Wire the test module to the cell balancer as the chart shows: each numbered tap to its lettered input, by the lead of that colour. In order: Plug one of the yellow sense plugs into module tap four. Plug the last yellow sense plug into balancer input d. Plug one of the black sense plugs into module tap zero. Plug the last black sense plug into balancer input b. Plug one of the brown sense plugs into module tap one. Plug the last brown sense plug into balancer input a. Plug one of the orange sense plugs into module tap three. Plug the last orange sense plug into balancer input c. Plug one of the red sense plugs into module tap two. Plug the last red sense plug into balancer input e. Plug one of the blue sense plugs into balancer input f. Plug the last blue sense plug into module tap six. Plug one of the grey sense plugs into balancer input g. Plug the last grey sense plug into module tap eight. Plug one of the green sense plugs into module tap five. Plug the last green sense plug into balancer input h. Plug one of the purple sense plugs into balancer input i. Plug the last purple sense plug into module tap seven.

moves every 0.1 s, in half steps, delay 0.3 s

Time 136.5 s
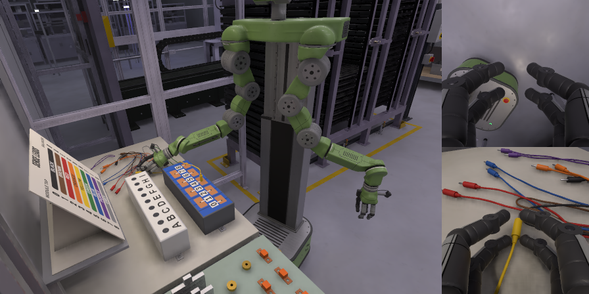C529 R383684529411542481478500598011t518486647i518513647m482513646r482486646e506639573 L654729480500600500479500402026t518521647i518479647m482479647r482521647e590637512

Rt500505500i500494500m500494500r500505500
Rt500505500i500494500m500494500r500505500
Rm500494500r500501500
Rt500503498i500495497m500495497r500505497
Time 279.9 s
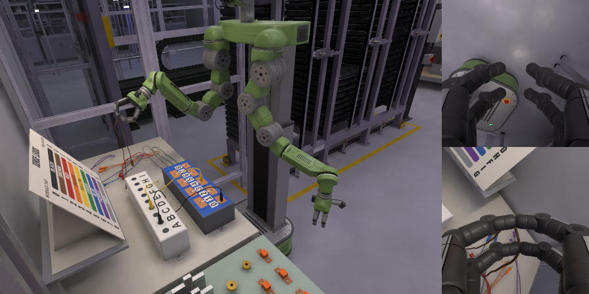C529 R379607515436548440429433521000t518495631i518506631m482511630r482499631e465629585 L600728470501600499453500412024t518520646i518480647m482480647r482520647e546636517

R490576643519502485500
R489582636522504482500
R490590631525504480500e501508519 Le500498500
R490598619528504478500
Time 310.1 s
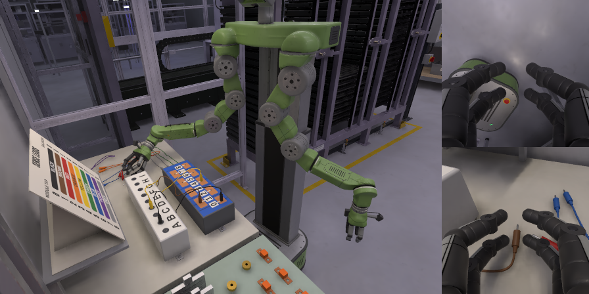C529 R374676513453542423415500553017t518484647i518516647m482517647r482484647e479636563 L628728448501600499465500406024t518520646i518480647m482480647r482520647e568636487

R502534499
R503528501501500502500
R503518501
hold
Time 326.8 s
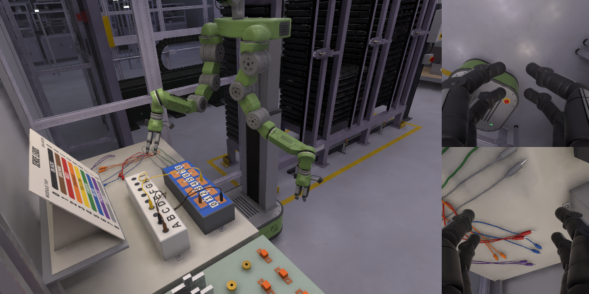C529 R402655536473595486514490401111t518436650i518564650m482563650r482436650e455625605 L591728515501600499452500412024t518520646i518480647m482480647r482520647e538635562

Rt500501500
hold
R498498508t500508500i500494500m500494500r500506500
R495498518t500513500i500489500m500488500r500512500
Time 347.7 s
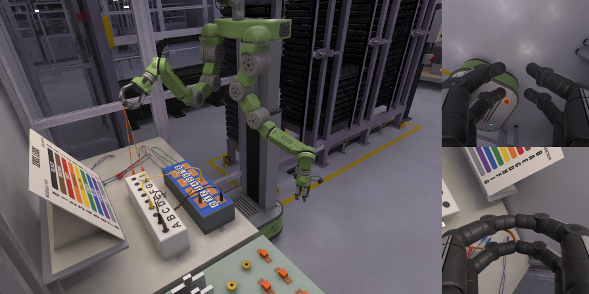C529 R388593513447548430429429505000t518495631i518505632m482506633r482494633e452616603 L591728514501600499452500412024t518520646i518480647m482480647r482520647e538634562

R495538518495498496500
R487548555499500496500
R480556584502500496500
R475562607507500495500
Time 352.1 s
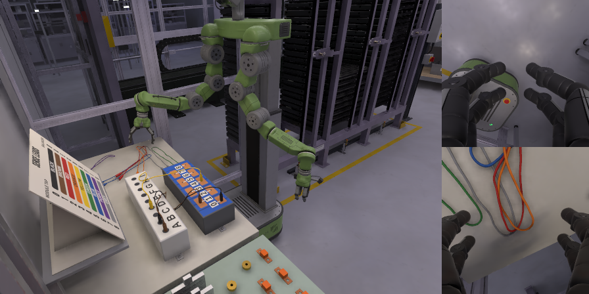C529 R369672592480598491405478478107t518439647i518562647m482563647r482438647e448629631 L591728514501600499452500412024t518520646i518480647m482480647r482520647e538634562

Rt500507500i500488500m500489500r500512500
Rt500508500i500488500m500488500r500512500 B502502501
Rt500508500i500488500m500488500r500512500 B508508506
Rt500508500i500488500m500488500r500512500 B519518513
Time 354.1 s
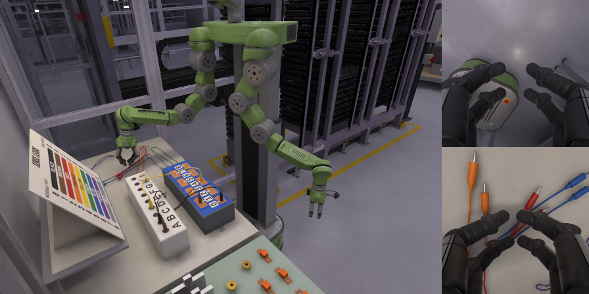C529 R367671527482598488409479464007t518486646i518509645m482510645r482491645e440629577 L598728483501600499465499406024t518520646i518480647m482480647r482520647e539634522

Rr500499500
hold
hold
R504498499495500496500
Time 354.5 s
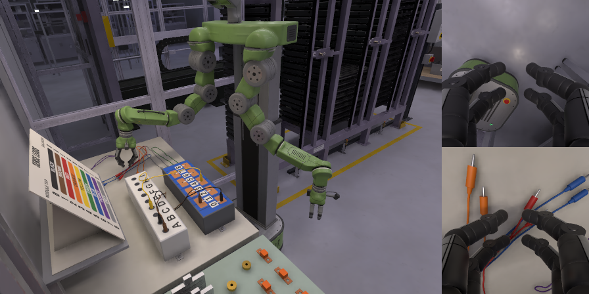C529 R367671526482598489409479464016t518484647i518516647m482516647r482485647e440629577 L598728482501600500465500406024t518520646i518480647m482480647r482520647e539634522

R510498500488500494500
R513498505475500488500
R517498510463500482500
R516500513453500474500
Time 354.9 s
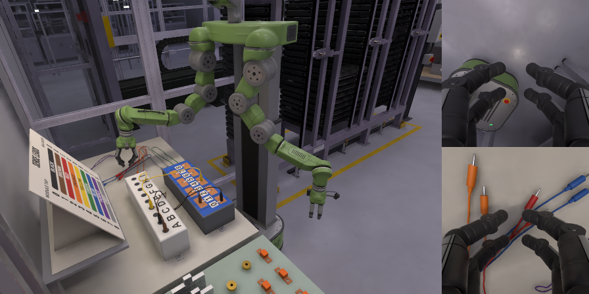C529 R367671526483598487409479465016t518484647i518516647m482516647r482484647e440629577 L598728482501600499465500406024t518520646i518480647m482480647r482520647e539634522

R516502513446498471500
R514508513444498471500
R514512513445500470500
R512516514445500470500
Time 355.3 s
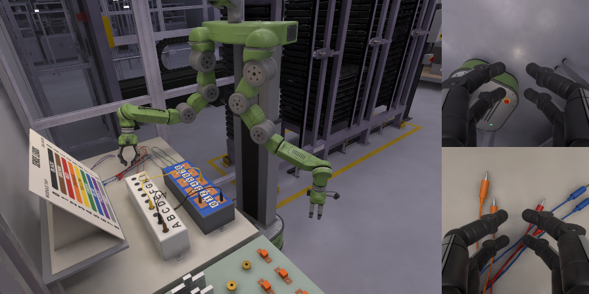C529 R371671527494593464406483469016t518484647i518516647m482516647r482484647e441630583 L598728482501600499465500406024t518520646i518480647m482480647r482520647e539634522

R512518514446500471500
R509518513451500475500
R508516512458500478500
R504512509470500484500
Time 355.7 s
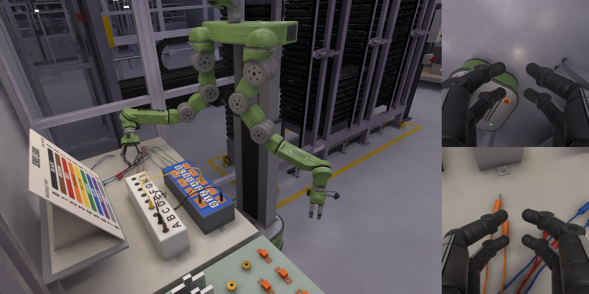C529 R374673528514568428404493474016t518484647i518516647m482516647r482484647e440633592 L598728482501600499465500406024t518520646i518480647m482480647r482520647e539634522

R502508506482500491500
R502504503
hold
R503500501500500500500
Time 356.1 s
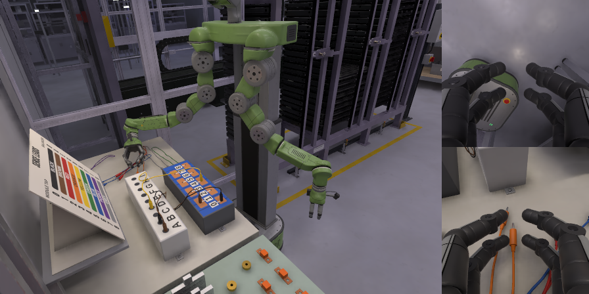C529 R375676530522544413403500475016t518484647i518516647m482516647r482484647e437634594 L598728482501600499465500406024t518520646i518480647m482480647r482520647e539634522

hold
hold
R503510501
R506520498500498500500
R506530498
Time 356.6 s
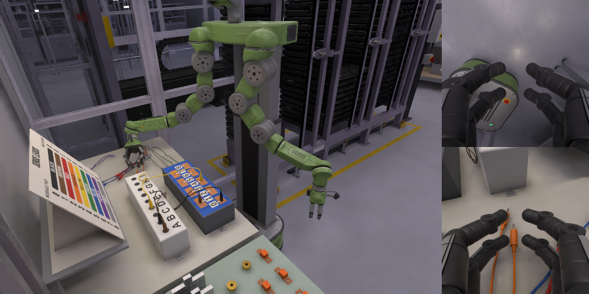C529 R376676530522542412403500475016t518484647i518516647m482516647r482484647e437634594 L598728482501600499465500406024t518520646i518480647m482480647r482520647e539634522

R504532499
R504528499
R503516501
R501508502
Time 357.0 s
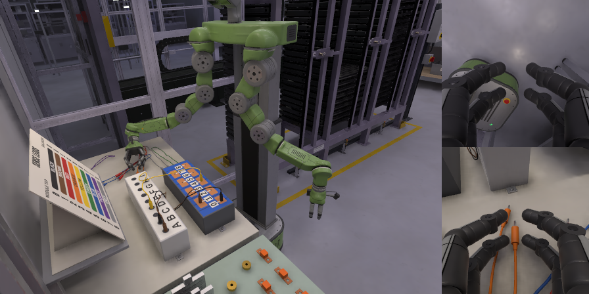C529 R376680530523542412403500474016t518484647i518516647m482516647r482484647e436635594 L598728482501600499465500406024t518520646i518480647m482480647r482520647e539634522

R501502502
hold
Rt500503500i500497500m500497500r500503500
Rt500505500i500495500m500495500r500505500
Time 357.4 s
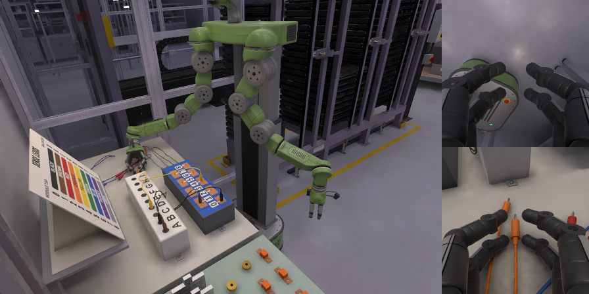C529 R377684529523542412403500474016t518484647i518516647m482515647r482484647e435635594 L598728482501600499465500406024t518520646i518480647m482480647r482520647e539634522

Rt500505500i500495500m500495500
Rt500505500i500495500m500494500r500506500
Rt500505500i500495500m500495500r500506500
Rt500505500i500495500m500494500r500506500
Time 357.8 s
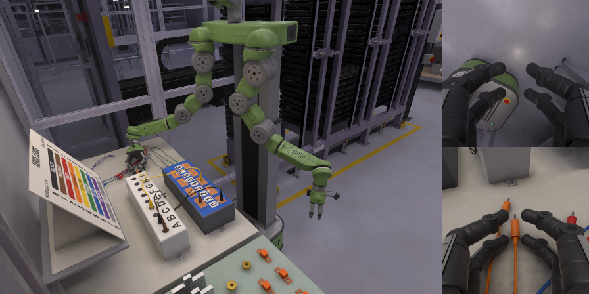C529 R377684530523542412403500475009t518488647i518513647m482513647r482485647e435635594 L598728482501600499465500406024t518520646i518480647m482480647r482520647e539634522

Rt500505500i500495500m500497500r500504499
Rt500502499i500496498m500495498r500507497
Rt500505497i500491496m500490495r500512495
Rt500501498i500496497m500494497r500507497
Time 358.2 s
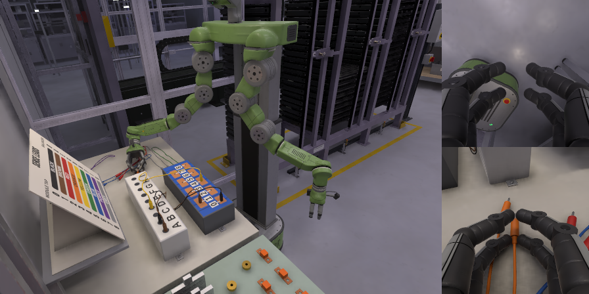C529 R377684530523542412403500475000t518493647i518508647m482509647r482488648e435635594 L598728482501600499465500406024t518520646i518480647m482480647r482520647e539634522

hold
hold
Rt500502499
hold
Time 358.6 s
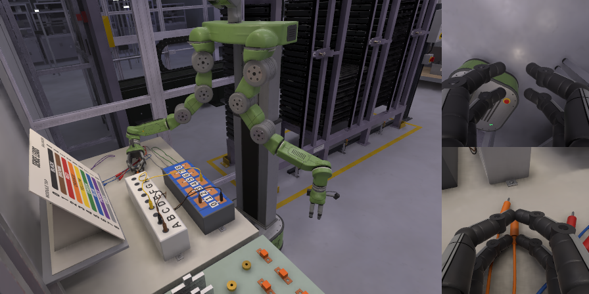C529 R377684530523542412403500475000t518493646i518506646m482508647r482489647e435635594 L598728482501600499465500406024t518520646i518480647m482480647r482520647e539634522

hold
R500500500
hold
hold
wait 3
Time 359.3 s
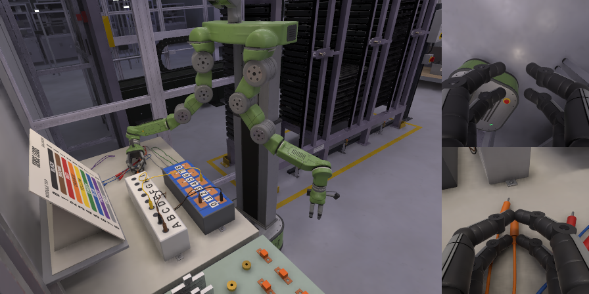C529 R376684529523542412403500475000t518493646i518506646m482508647r482489647e435635594 L598728482501600499465500406024t518520646i518480647m482480647r482520647e539634522

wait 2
Rm500495498
Rt500499500i500500499m500498498r500504498
Rt500495500i500505500m500503499r500500499
Rt500493501i500507501m500506500r500498500
Rr500497500
Ri500504501m500505500r500497500
Rr500497500
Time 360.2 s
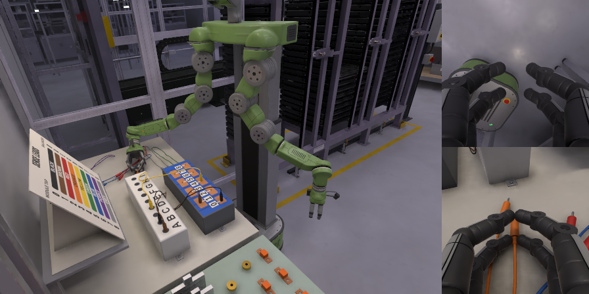C529 R376684529523542412403500475000t518492646i518508645m482509646r482489647e435635594 L598728482501600499465500406024t518520646i518480647m482480647r482520647e539634522

R502500503r500497500
R502502506t500504499i500497500m500498500r500502500
Rt500506500i500495500m500496501r500504501
Rm500496500r500504500
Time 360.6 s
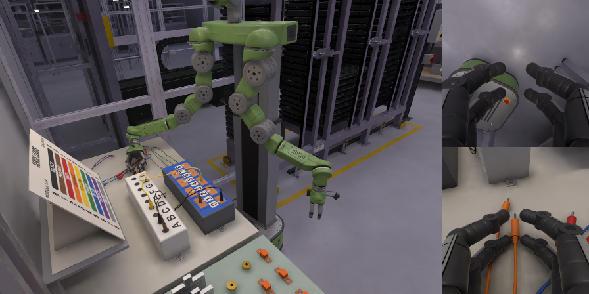C529 R376684529523542412403500475011t518486647i518514646m482514646r482487646e435635594 L598728482501600499465500406024t518520646i518480647m482480647r482520647e539634522

Rt500504500i500495500m500495500r500505500
Rt500505500i500495500m500494500r500507499
Ri500495500
Rm500497500r500507499
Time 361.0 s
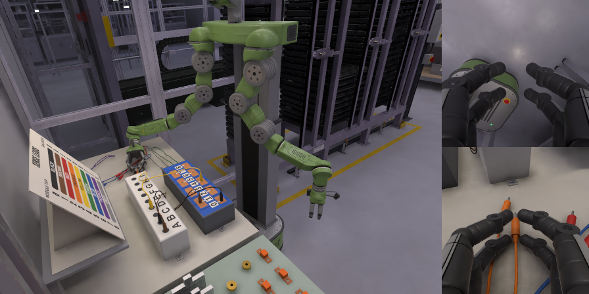C529 R377684530523542412403500475002t518492647i518509647m482512647r482488647e435635594 L598728482501600499465500406024t518520646i518480647m482480647r482520647e539634522

Rt500503498i500495497m500495497r500506497
Ri500494497m500494497r500507497
hold
Rt500508496i500488495m500489495r500513494
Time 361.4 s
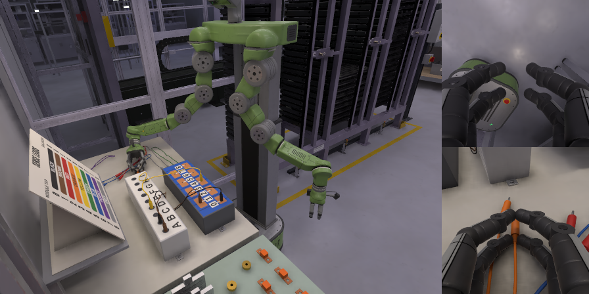C529 R377684530523542412403500475000t518494647i518507648m482509648r482489648e435635594 L598728482501600499465500406024t518520646i518480647m482480647r482520647e539634522

R500500500t500511495i500485493m500485493r500517493
R502488499503500501500
R504470499506500501500
R514446500509500503500
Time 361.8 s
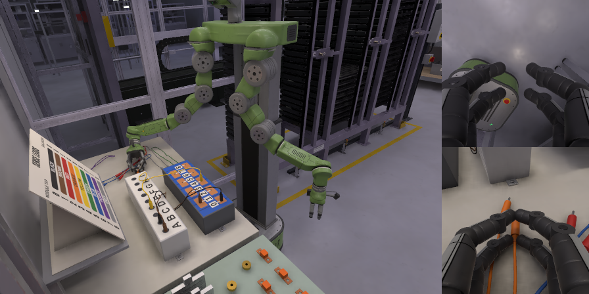C529 R377684530523542412403500475000t518494646i518506647m482508647r482490647e435635594 L598728482501600499465500406024t518520646i518480647m482480647r482520647e539634522

R528432495516496506500
R544428479523486509500
R554432465528478510500
R557442456531470510500
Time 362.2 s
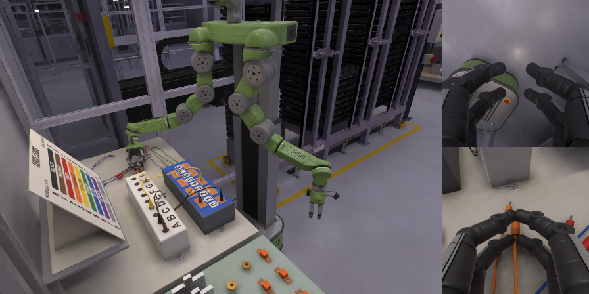C529 R378678530523546414403501475000t518495646i518506647m482508646r482491647e439635594 L598728482501600499465500406024t518520646i518480647m482480647r482520647e539634522

R556450454531464513500
R556456451530458516500
R558460453529458517500
R559462452527456518500
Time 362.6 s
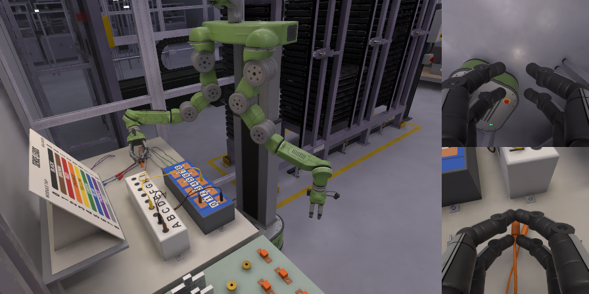C529 R389664523531566431409500459000t518495646i518506647m482508646r482491647e443629589 L598728482501600499465500406024t518520646i518480647m482480647r482520647e539634522

R562466452525456519500
R562468452522456521500
R560470454520454522500
R561472455517452525500e514452454 Le500502500
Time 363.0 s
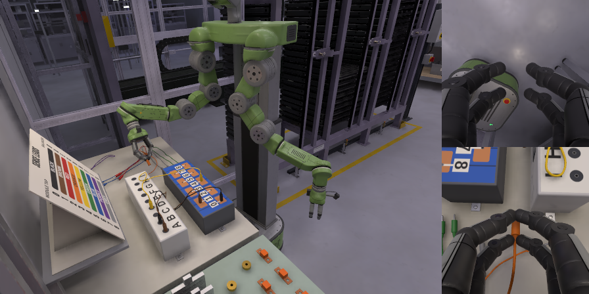C529 R400658515538580453422500437000t518495646i518506647m482508646r482491647e442623582 L598728482501600499465500406024t518520646i518480647m482480647r482520647e539634522

R561474455514454524500
R564478456513452525500
R564480456510452525500
R564480456507450527500
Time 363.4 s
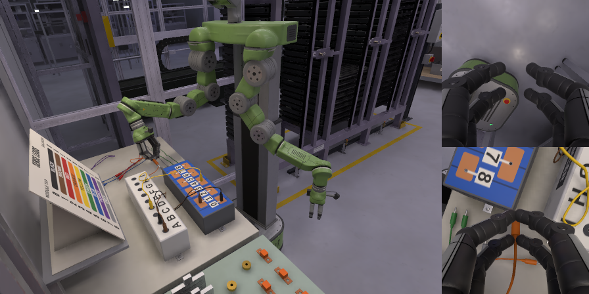C529 R412652506534591478447500415000t518495646i518506647m482508646r482491647e443615572 L598728482501600500465500406024t518520646i518480647m482480647r482520647e539635522

R564484456504450527500
R566488455503450525500
R566490455501448526500
R565492453497448527500
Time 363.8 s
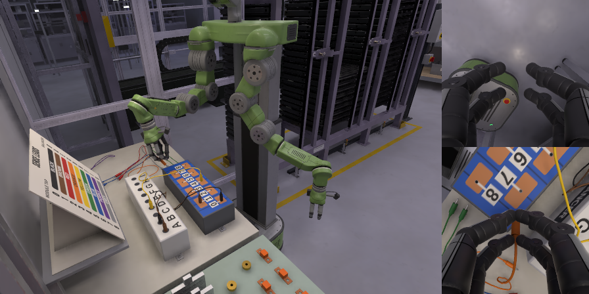C529 R425648496521598496479500402000t518495646i518506647m482508646r482491647e449609563 L598728482501600500465500406024t518520646i518480647m482480647r482520647e539635522

R565498453494446526500
R565500450490446524500
R567502449488446525500
R566504447485446527500
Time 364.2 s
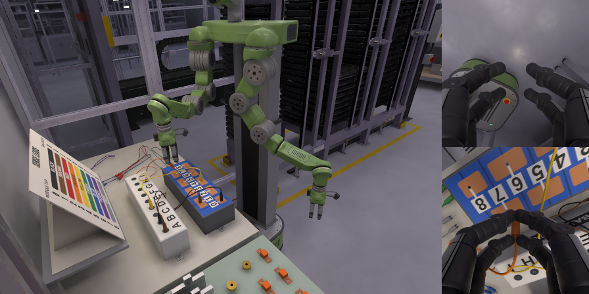C529 R438646486502600501517501401000t518495646i518506647m482508646r482491647e457610555 L598728482501600500465500406024t518520646i518480647m482480647r482520647e539635522

R562506445482450527500
R556504447477460526500
R546504451475470524500
R533502463481484518500
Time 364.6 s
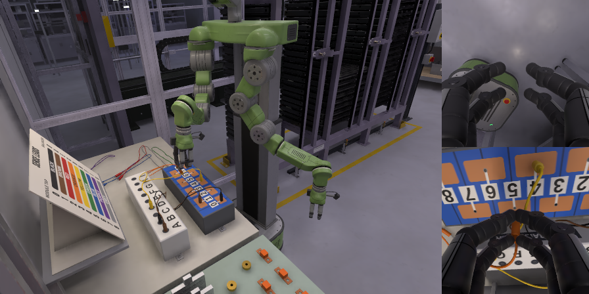C529 R453647473482598489557501418000t518495646i518506647m482508646r482491647e468622548 L598728482501600500465500406024t518520646i518480647m482480647r482520647e539635522

R520500476488494511500
hold
R502500499497500502500
hold
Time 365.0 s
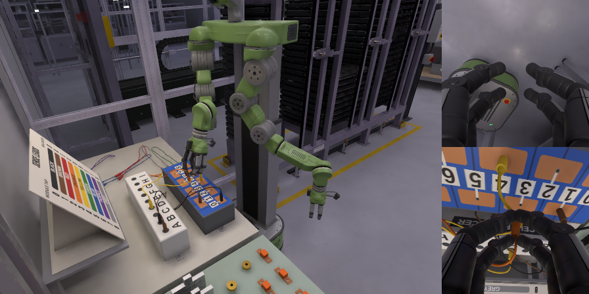C529 R461648463471592472571501429000t518495646i518506647m482508646r482491647e474627548 L598728482501600499465500406024t518520646i518480647m482480647r482520647e539635522

hold
R499498503
hold
hold
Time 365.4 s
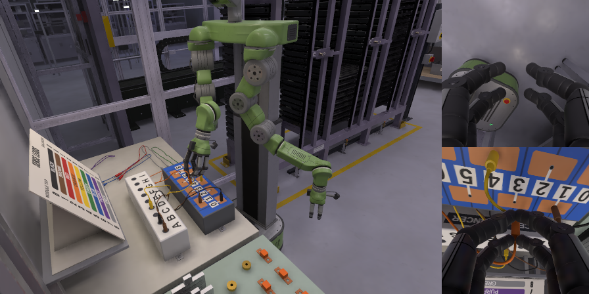C529 R462648462470591471571501430000t518495646i518506647m482508646r482491647e474627548 L598728482501600499465500406024t518520646i518480647m482480647r482520647e539635522

R498500504
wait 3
R498508501
R498518501499500498500
R497524502
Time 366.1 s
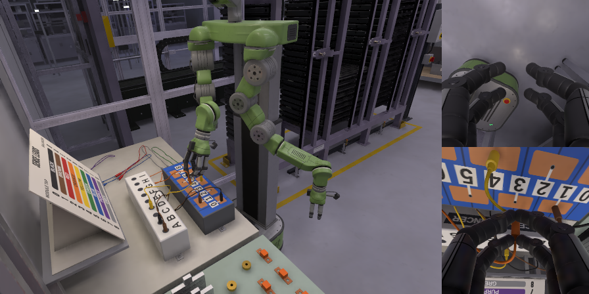C529 R461648462470591471571501429000t518495646i518506647m482508646r482491647e474627549 L598728482501600499465500406024t518520646i518480647m482480647r482520647e539635522

R497526502
R498522501
R499514503
R499510503
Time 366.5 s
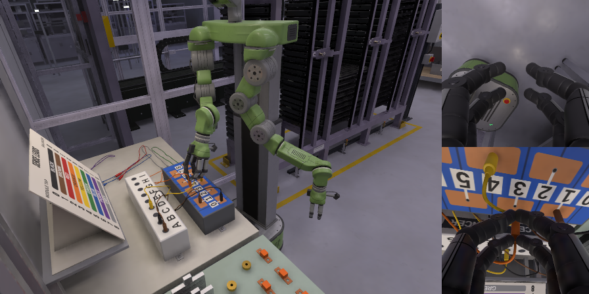C529 R461652462471591470571500429000t518495646i518506647m482508646r482491647e474628549 L598728482501600499465500406024t518520646i518480647m482480647r482520647e539635522

R499512503
R499512503
R501512504
hold
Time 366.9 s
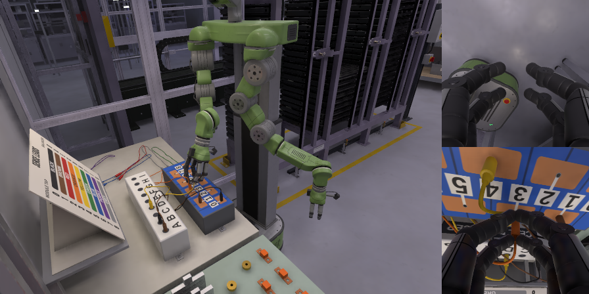C529 R461656461471591470571500429000t518495646i518506647m482508646r482491647e473630551 L598728482501600499465500406024t518520646i518480647m482480647r482520647e539635522

R501506502500500500500
hold
R499506503
hold
